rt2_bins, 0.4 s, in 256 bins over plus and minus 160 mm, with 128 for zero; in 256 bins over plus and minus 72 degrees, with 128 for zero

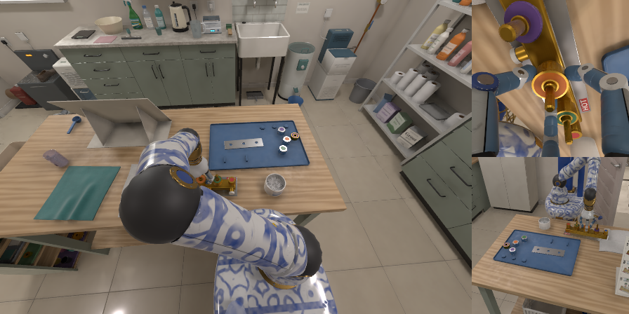R 369 270 946, -1 0 -100, 58 -81 -1, 39, tips 0 -28 145, 23 15 145, -23 15 145. Base. Head -4 54. Camera 13 145 1587, 59 -4 -81, -7 -100 0

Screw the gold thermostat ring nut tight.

0 128 128 128 128 128 41 211 128 127 129 128 128 128 127 128 129 128 128 128 128 128
